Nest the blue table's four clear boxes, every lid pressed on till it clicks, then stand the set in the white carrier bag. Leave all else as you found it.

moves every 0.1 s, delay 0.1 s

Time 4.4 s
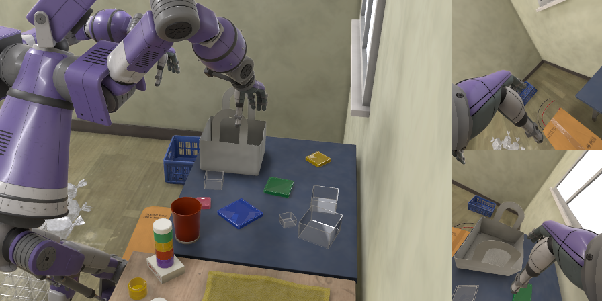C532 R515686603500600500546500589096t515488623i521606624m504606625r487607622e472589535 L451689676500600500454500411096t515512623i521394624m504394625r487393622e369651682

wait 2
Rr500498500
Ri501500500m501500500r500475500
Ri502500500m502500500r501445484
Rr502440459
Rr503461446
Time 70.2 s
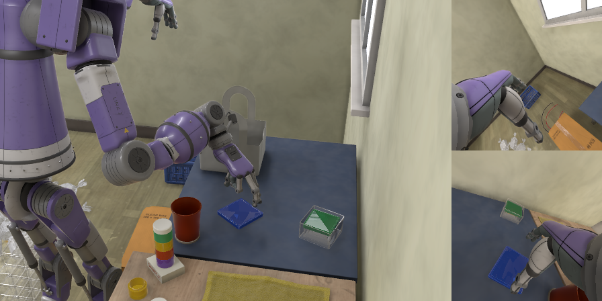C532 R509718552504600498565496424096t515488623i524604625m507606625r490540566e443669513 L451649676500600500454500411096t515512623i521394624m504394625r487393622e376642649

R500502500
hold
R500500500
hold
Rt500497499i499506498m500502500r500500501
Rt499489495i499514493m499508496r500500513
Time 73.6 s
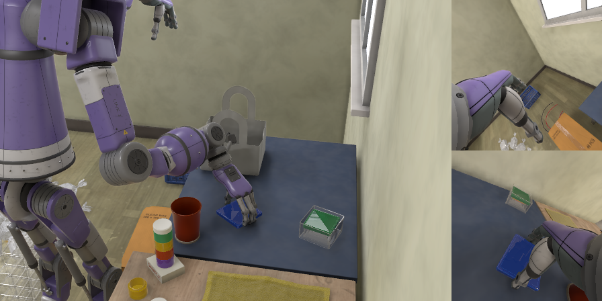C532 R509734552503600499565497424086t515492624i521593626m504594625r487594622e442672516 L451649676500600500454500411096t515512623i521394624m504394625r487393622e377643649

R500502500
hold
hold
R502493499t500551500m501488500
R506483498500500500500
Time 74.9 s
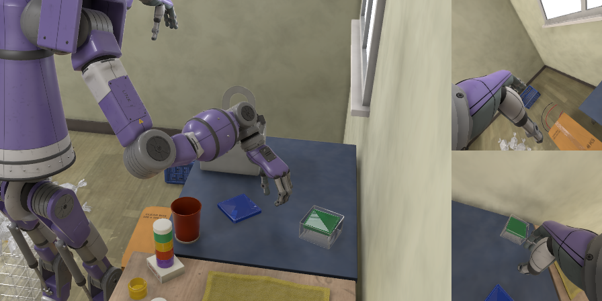C532 R531713544503600495573494432047t515517625i521578626m504579626r487579622e456662511 L451649676500600500454500411096t515512623i521394624m504394625r487393622e377643649

hold
R500500500r500506500
hold
Rt500497500i500502500m500501500r500500499
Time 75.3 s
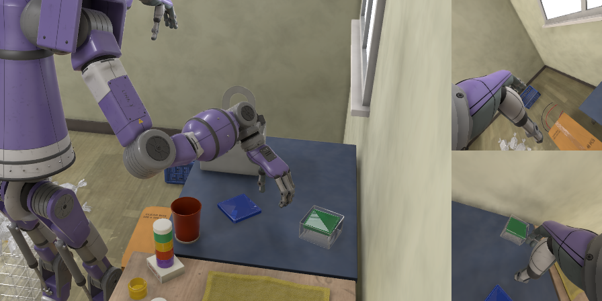C532 R531713544503600495573494432070t515505625i521589626m504589626r487590622e456662511 L451649676500600500454500411096t515512623i521394624m504394625r487393622e377642649

Rt500493500i501507500m500505500r500487498
Rt500488499i502509500m501511500r501463483
Rt500486499i503514499m502515500r502453459
Rt500489498m502512499r502467452
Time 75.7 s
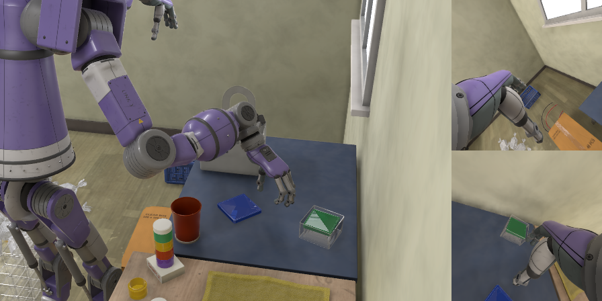C532 R531713544503600495573494432091t515494624i523600626m505599626r488553604e456662511 L451649676500600500454500411096t515512623i521394624m504394625r487393622e377642649

Rt500494499r502487463
hold
Rm500501500r501499494
hold
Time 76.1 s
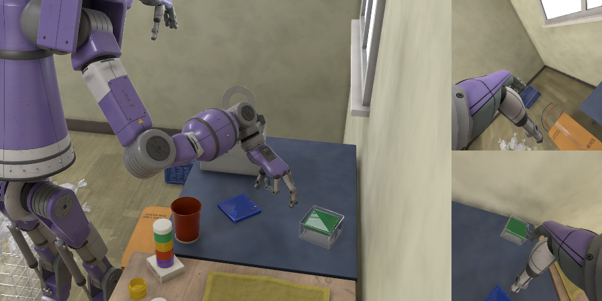C532 R531713544503600495573494432096t515488623i524605624m506606625r490540568e456662511 L451649676500600500454500411096t515512623i521394624m504394625r487393622e377642649

R498499501r500500499
R494497503
R487497508500502500500
R475499515501506501500
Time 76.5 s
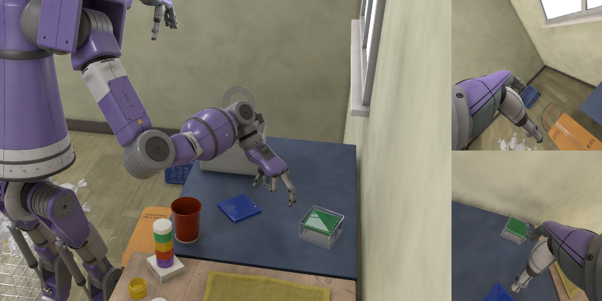C532 R528712546503600495573494431096t515488623i524605624m506606625r490540567e455663511 L451649676500600500454500411096t515512623i521394624m504394625r487393622e377642649

R466502521502510501500
R463507523502514501500
R465512521502514501500e487516519
R473515517502511501500
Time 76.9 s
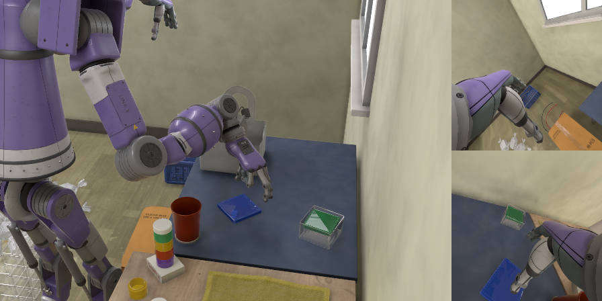C532 R513715555501600498559497419096t515488623i524605624m506606625r490540567e449670518 L451649676500600500454500411096t515512623i521394624m504394625r487393622e377642649

R481516512502508501500
R490516506501505501500
R496512502
R499506500
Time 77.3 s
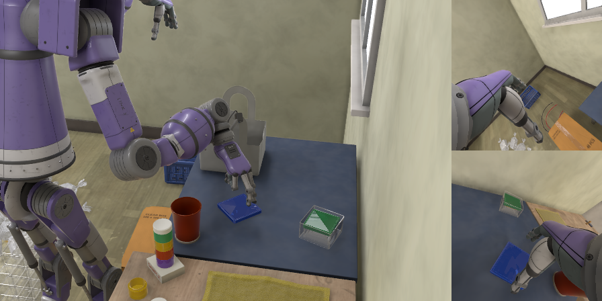C532 R508721558500600499552499415096t515488623i524605624m506606625r490540567e446673522 L451649676500600500454500411096t515512623i521394624m504394625r487393622e376642649

hold
hold
R502507499500501500500
R503515499
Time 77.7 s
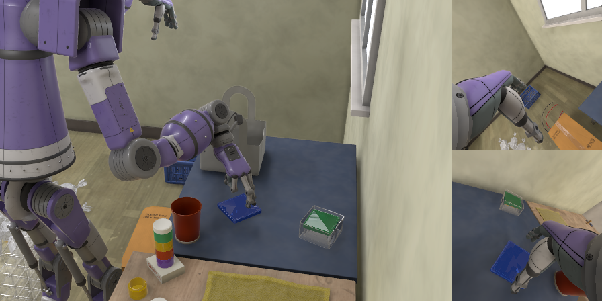C532 R508723558500600499552499415096t515488623i524605624m506606625r490540567e446673523 L451649676500600500454500411096t515512623i521394624m504394625r487393622e376642649

R502520500
R501522500
R500519500
R500514500
